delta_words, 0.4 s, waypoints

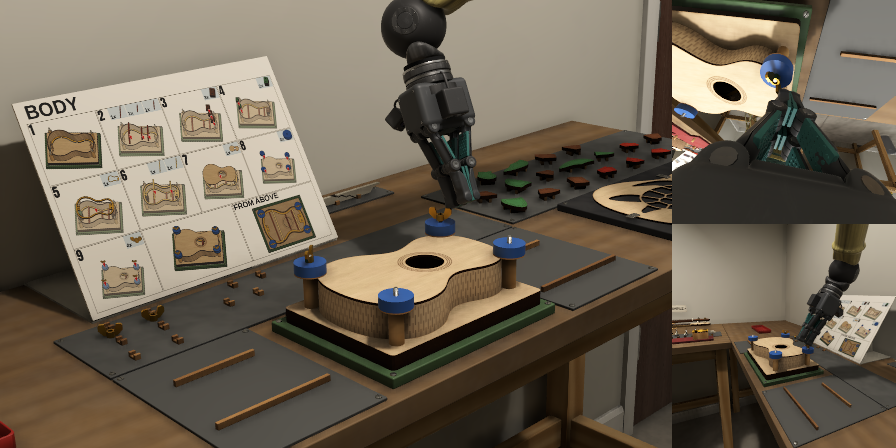R 147 425 1325, 23 88 -41, 87 0 49, 0. Base. Camera 1437, -1 33 94, 100 4 0

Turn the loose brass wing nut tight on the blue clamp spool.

R left 26 down 2 near 25 tipaway 0 B500500500
